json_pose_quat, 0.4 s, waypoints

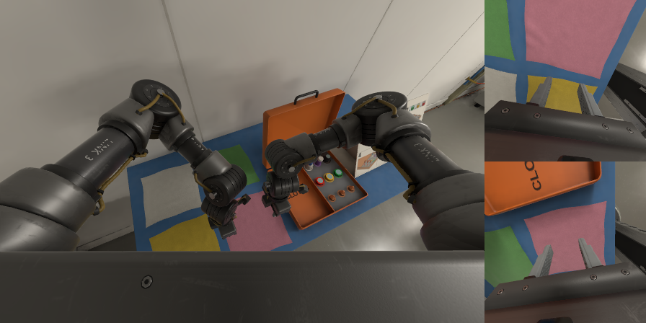R 344 -112 138, 0 0 -100, -93 -37 0, 50. L 275 58 136, 0 0 -100, -93 -38 0, 50. Base. Head 0 57. Camera 120 0 801, 54 0 -84, 0 -100 0
{"right": {"position": [0.344, -0.112, 0.138], "rotation": [0.000, 0.829, -0.560, -0.002], "gripper": 0.050}, "left": {"position": [0.275, 0.058, 0.136], "rotation": [0.000, -0.830, 0.558, 0.003], "gripper": 0.050}, "base": [0.000, 0.000, 0.000], "head": [-0.002, 1.000]}

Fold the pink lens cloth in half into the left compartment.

{"right": {"position": [0.348, -0.131, 0.017], "rotation": [0.000, 0.824, -0.567, 0.001]}, "left": {"position": [0.283, 0.041, 0.017], "rotation": [-0.001, -0.826, 0.564, -0.001]}}
